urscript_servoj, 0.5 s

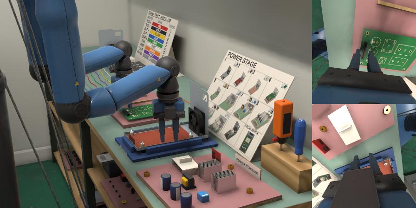R joints -14 -3 108 0 -104 119, 403 -132 91, 1 1 -100, -97 25 -1, 31. L joints 14 -5 104 0 -99 -102, 395 293 59, 0 0 -100, 100 3 0, 24. Torso joints 729. Base. Camera -138 -1462 704, 33 88 -33, 93 -36 -3
servoj([-0.2517, -0.0594, 1.8882, 0.0036, -1.8204, 2.0772]) # right
rq_move(170) # right
servoj([0.2416, -0.0903, 1.8221, 0.0010, -1.7289, -1.7850]) # left
rq_move(189) # left
set_torso([0.729])
set_base([0.000, 0.000, 0.0000])

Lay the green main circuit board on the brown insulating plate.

servoj([-0.0515, -0.3538, 2.1061, -0.0007, -1.7522, 2.0928]) # right
servoj([0.2414, -0.0892, 1.8203, 0.0005, -1.7283, -1.7849]) # left
set_base([0.000, 0.000, -0.0001])
